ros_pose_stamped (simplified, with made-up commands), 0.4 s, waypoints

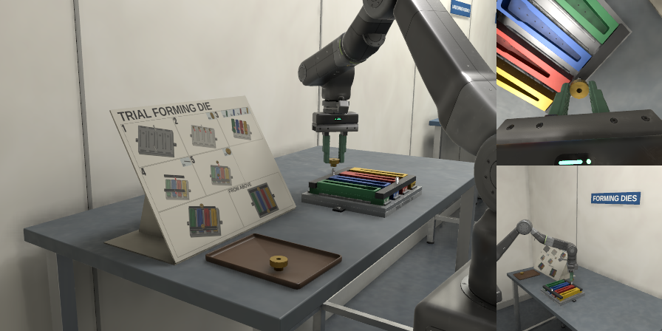R 615 -373 96, 0 0 -100, 65 76 0, 29. Base. Camera -98 771 358, 65 -73 -21, -75 -66 0
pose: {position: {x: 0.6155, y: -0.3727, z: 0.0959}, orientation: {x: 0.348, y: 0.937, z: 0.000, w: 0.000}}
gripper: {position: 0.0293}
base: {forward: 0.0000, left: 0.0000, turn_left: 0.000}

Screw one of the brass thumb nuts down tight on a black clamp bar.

pose: {position: {x: 0.6149, y: -0.3731, z: 0.0846}, orientation: {x: 0.348, y: 0.937, z: 0.000, w: 0.000}}
gripper: {position: 0.0196}
base: {forward: 0.0000, left: 0.0001, turn_left: 0.000}
